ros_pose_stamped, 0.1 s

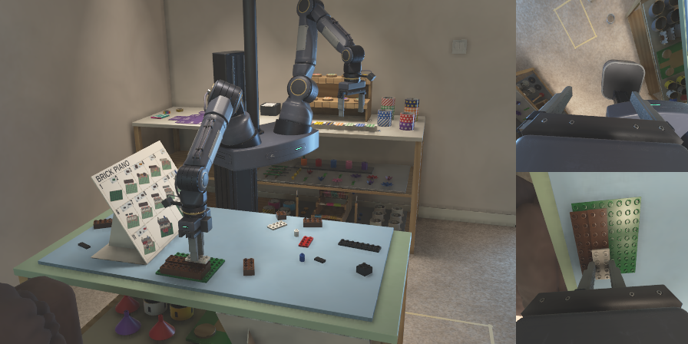R 462 -624 70, 0 -1 -100, -50 87 -1, 25. L 272 264 317, 0 0 -100, 0 -100 0, 110. Base. Camera 1549 -1301 719, -73 61 -31, 65 76 -3
right_pose: {position: {x: 0.4622, y: -0.6240, z: 0.0698}, orientation: {x: 0.258, y: -0.966, z: 0.003, w: 0.001}}
right_gripper: {position: 0.0246}
left_pose: {position: {x: 0.2718, y: 0.2639, z: 0.3170}, orientation: {x: 1.000, y: 0.000, z: -0.001, w: 0.000}}
left_gripper: {position: 0.1100}
base: {forward: 0.0000, left: 0.0000, turn_left: 0.000}

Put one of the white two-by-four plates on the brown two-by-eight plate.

right_pose: {position: {x: 0.4613, y: -0.6245, z: 0.0657}, orientation: {x: 0.255, y: -0.967, z: 0.003, w: 0.001}}
right_gripper: {position: 0.0136}
left_pose: {position: {x: 0.2718, y: 0.2638, z: 0.3170}, orientation: {x: 1.000, y: 0.000, z: -0.002, w: 0.000}}
base: {forward: 0.0002, left: 0.0002, turn_left: 0.000}
